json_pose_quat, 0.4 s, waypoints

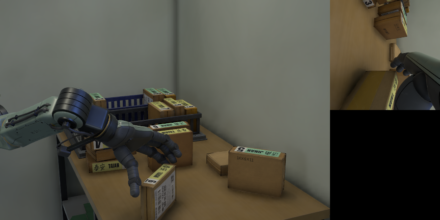R 414 -376 82, 38 -51 -77, 79 61 -1, 115, tips 19 -37 133, 28 149 133, 5 149 134, -16 149 130. Base. Camera -22 -1221 521, 46 84 -27, 88 -48 -1
{"arm": {"position": [0.414, -0.376, 0.082], "rotation": [0.301, 0.412, 0.846, -0.152], "gripper": 0.115, "thumb": [0.019, -0.037, 0.133], "index": [0.028, 0.149, 0.133], "middle": [0.005, 0.149, 0.134], "ring": [-0.016, 0.149, 0.130]}, "base": [0.000, 0.000, 0.000]}

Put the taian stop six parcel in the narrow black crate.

{"arm": {"position": [0.418, -0.383, 0.086], "rotation": [0.107, 0.442, 0.890, -0.043], "thumb": [0.020, -0.036, 0.133]}}
